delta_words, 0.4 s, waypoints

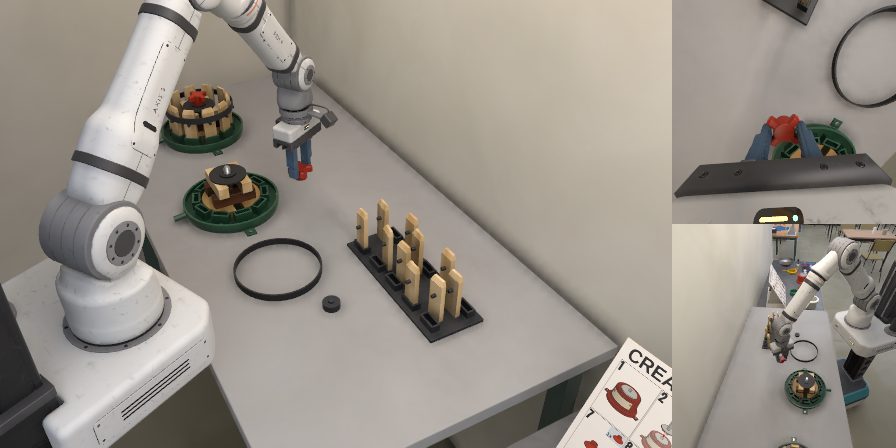R -97 779 1249, 0 100 0, -54 0 -84, 36. Base. Camera 896, -1 60 80, 100 2 0

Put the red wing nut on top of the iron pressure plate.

R left 100 up 20 away 17 ccw 1 close 9 B500500500
